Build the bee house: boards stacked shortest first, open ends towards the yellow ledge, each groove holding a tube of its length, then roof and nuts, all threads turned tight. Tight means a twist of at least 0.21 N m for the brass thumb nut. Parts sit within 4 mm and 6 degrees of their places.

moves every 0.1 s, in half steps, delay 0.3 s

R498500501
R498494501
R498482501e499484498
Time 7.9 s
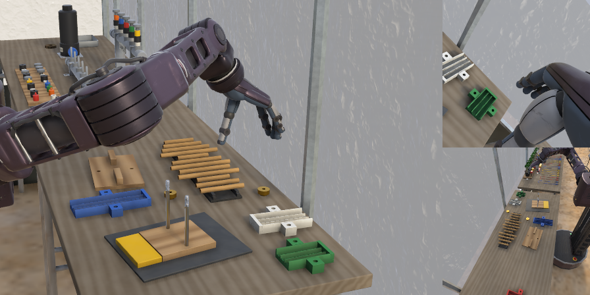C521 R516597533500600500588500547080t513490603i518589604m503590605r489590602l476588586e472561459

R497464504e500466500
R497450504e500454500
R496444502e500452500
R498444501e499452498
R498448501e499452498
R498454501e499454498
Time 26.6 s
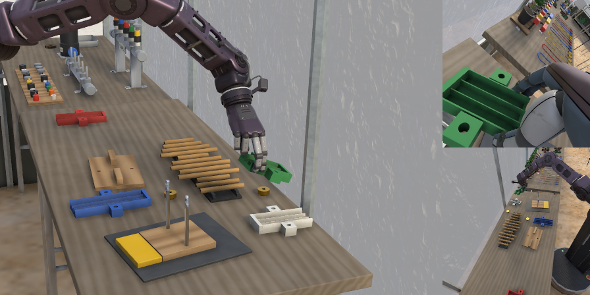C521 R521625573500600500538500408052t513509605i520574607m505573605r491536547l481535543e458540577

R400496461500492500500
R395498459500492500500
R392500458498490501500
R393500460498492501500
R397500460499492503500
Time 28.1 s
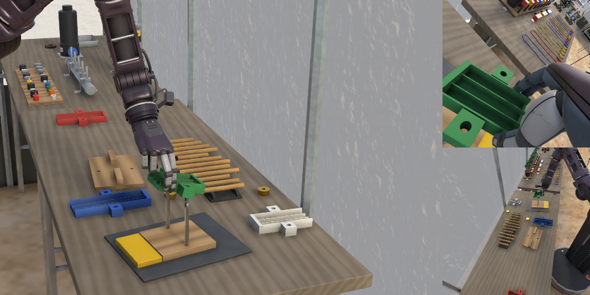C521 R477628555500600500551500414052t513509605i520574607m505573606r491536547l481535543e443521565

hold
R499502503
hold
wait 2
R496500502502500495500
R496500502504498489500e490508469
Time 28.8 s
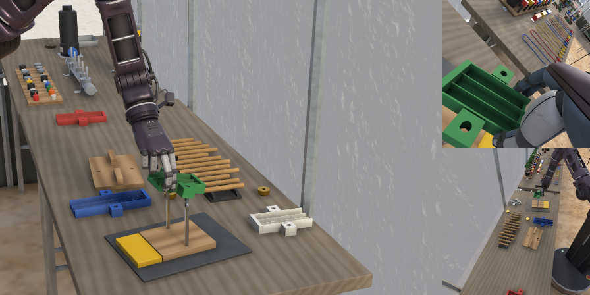C521 R477628555500600500551500414052t513509605i520574607m505573606r491536547l481535543e443521565

R496500500506498484500e482514449
R496502500509498481500e477520438
R493502499510498480500e476524436
R494502501510498480500e475526437
R496500502507498481500
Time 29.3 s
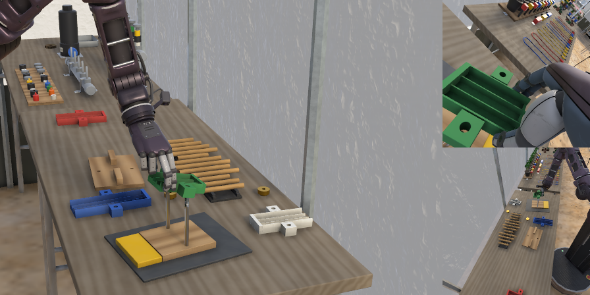C521 R477628555509599503551498414052t513509605i520574607m505573606r491536547l481535543e440523557

R496502502504498485500e484524461
R496500502503500492500
R497500504
hold
hold
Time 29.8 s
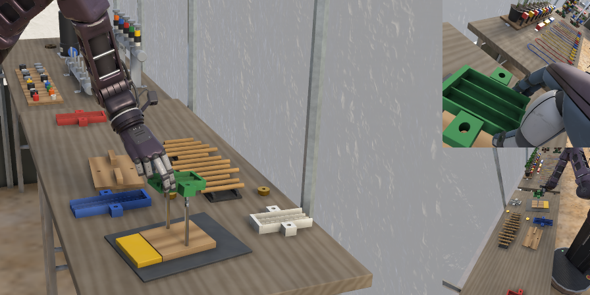C521 R476629555523597510552496415052t513509605i520574607m505573606r491536547l481535543e435528546

hold
hold
R498500501501500497500
R498500501502500495500e491514480
R496502502503500492500e487520473
R496502502503500492500e486522471
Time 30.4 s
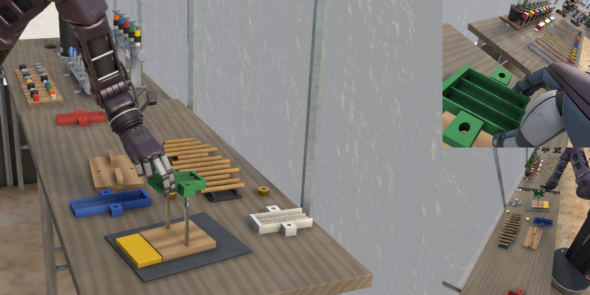C521 R476629555523597510552496415052t513509605i520574607m505573606r491536547l481535543e435529546

R496502502503500492500
R499502503503500492500e489520476
R499502503504500494500e486520476
R499502503504500494500e484520475
R496504502502500495500e489518481
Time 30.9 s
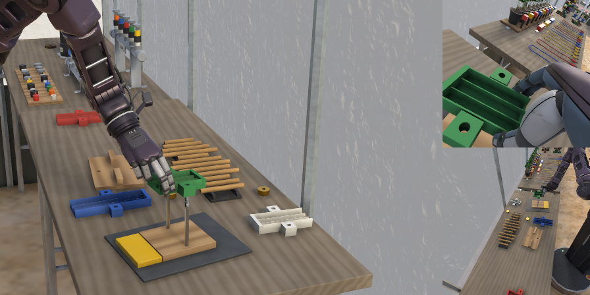C521 R476629555529595513552495415052t513509605i520574607m505573606r491536547l481535543e432533540

R496506502502500495500e492520484
R499508503e496518486
R499508503e497520488
R499510503e497520488
R499510503e496520486
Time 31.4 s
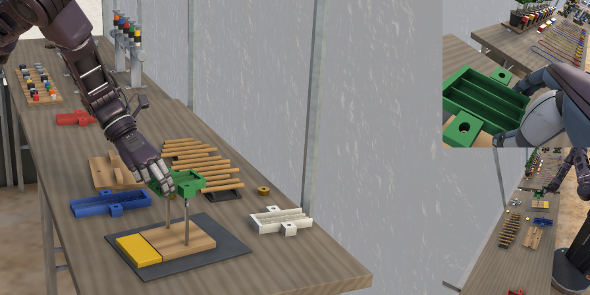C521 R476631555533593515552495414052t513509605i520574607m505573606r491536547l481535543e429538535

R499510503e496522486
R499510503e500520491
Re499512494
hold
hold
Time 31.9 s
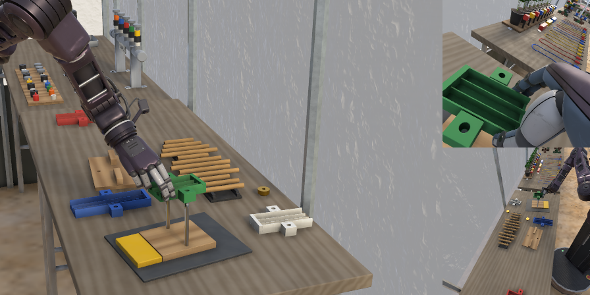C521 R476633555533593515552495414052t513509605i520574607m505573606r491536547l481535543e428543532

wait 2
R499502503
R499506503
R499508503
R498510501e499516494
R496510502e495520489
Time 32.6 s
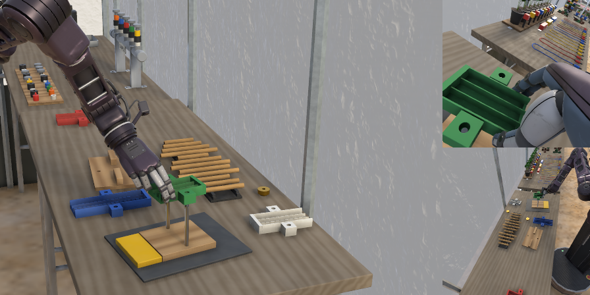C521 R476634555533593515552495414052t513509605i520574607m505573606r491536547l481535543e429544532

R497510504e494522487
R497510504e498518492
R499510503
R499508503
hold
